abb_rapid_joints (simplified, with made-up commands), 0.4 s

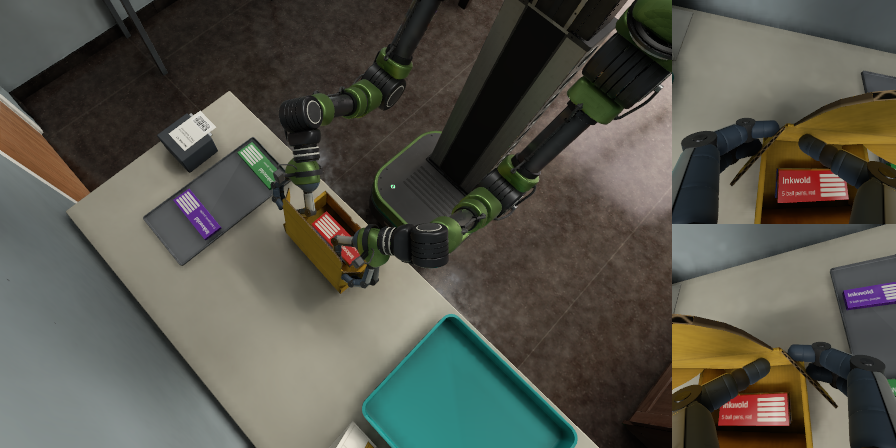R joints -4 23 104 45 -83 94, 699 -95 983, 64 12 -76, 1 -99 -14, 25, tips 0 -22 129, 12 12 131, -12 29 132. L joints -2 23 104 46 -84 92, 700 106 983, 63 -13 -76, -3 -99 15, 27, tips 0 23 129, 12 -13 131, -12 -29 132. Torso joints 558. Base. Camera 865 247 1943, -23 -23 -94, -74 67 2
T_ROB_R: MoveAbsJ [-3.5,22.7,104.4,44.6,-83.1,93.5], v10, fine, tool0;
T_ROB_R: g_MoveTo 25.5;
T_ROB_R: Set_thumb [0.0,-21.9,128.7];
T_ROB_R: Set_index [11.5,12.3,131.3];
T_ROB_R: Set_middle [-11.5,29.0,131.7];
T_ROB_L: MoveAbsJ [-1.9,23.1,103.9,46.3,-84.4,92.2], v10, fine, tool0;
T_ROB_L: g_MoveTo 26.6;
T_ROB_L: Set_thumb [0.0,22.7,128.7];
T_ROB_L: Set_index [11.5,-13.1,131.3];
T_ROB_L: Set_middle [-11.5,-28.8,132.1];
Set_torso [557.6];
Set_base [0.0,0.0,0.0];

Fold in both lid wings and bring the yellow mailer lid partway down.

T_ROB_R: MoveAbsJ [-8.4,20.9,107.2,31.7,-74.4,109.6], v150, fine, tool0;
T_ROB_R: g_MoveTo 0.0;
T_ROB_R: Set_thumb [0.0,-2.6,117.1];
T_ROB_R: Set_index [11.5,-3.1,121.0];
T_ROB_R: Set_middle [-11.5,10.5,123.5];
T_ROB_L: MoveAbsJ [-6.6,21.2,106.9,34.0,-75.8,107.8], v150, fine, tool0;
T_ROB_L: g_MoveTo 0.0;
T_ROB_L: Set_thumb [0.0,3.5,117.1];
T_ROB_L: Set_index [11.5,2.3,121.4];
T_ROB_L: Set_middle [-11.5,-10.2,123.1];
Set_base [0.1,-0.1,0.0];
